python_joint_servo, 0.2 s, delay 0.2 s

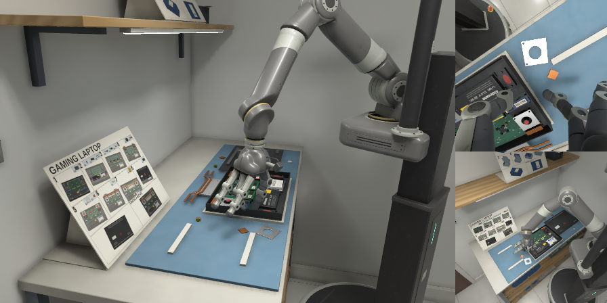R joints -52 44 21 105 -35 40 -8, 254 500 85, 0 1 -100, 7 100 1, 45, tips 0 -35 176, 30 123 159, 0 33 178, -30 125 157. Torso joints 874. Base. Camera -390 1315 593, 64 -70 -32, -73 -68 2
arm.servo_j([-0.907, 0.769, 0.363, 1.837, -0.619, 0.704, -0.142])
arm.gripper.move(0.045)
arm.move_thumb(0.000, -0.035, 0.176)
arm.move_index(0.030, 0.123, 0.159)
arm.move_middle(0.000, 0.033, 0.178)
arm.move_ring(-0.030, 0.125, 0.157)
torso.move(0.874)
base.move(0.000, 0.000, 0.000)

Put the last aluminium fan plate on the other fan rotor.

arm.servo_j([-0.854, 0.798, 0.508, 1.854, -0.796, 0.747, -0.686])
arm.move_index(0.030, 0.125, 0.157)
arm.move_ring(-0.030, 0.124, 0.156)
